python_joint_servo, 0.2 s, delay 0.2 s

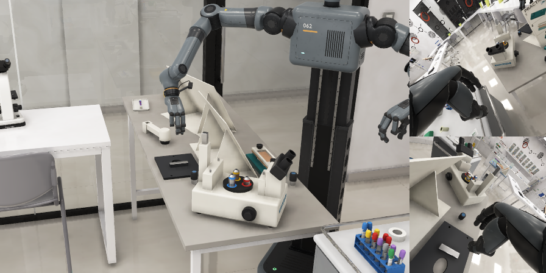R joints -6 91 -25 96 127 -34 -64, 432 -488 192, 0 1 -100, 76 64 1, 39, tips 17 18 124, 26 73 124, 6 74 124, -13 40 67. L joints -9 70 9 121 87 -65 -22, 480 356 352, 0 -2 -100, -73 69 -1, 45, tips 17 -16 123, 26 -78 125, 6 -78 124, -13 -40 67. Torso joints 883. Base. Camera 2276 550 1059, -82 -41 -39, -45 89 2
right.servo_j([-0.104, 1.584, -0.439, 1.670, 2.216, -0.595, -1.115])
right.gripper.move(0.039)
right.move_thumb(0.017, 0.018, 0.124)
right.move_index(0.026, 0.073, 0.124)
right.move_middle(0.006, 0.074, 0.124)
right.move_ring(-0.013, 0.040, 0.067)
left.servo_j([-0.156, 1.219, 0.162, 2.104, 1.521, -1.136, -0.382])
left.gripper.move(0.045)
left.move_thumb(0.017, -0.016, 0.123)
left.move_index(0.026, -0.078, 0.125)
left.move_middle(0.006, -0.078, 0.124)
left.move_ring(-0.013, -0.040, 0.067)
torso.move(0.883)
base.move(0.000, 0.000, 0.000)

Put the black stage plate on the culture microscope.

right.servo_j([-0.038, 1.302, -0.496, 1.426, 2.095, -0.662, -1.282])
right.gripper.move(0.035)
right.move_thumb(0.017, 0.020, 0.124)
right.move_middle(0.006, 0.073, 0.124)
left.servo_j([-0.156, 1.219, 0.162, 2.103, 1.521, -1.136, -0.383])
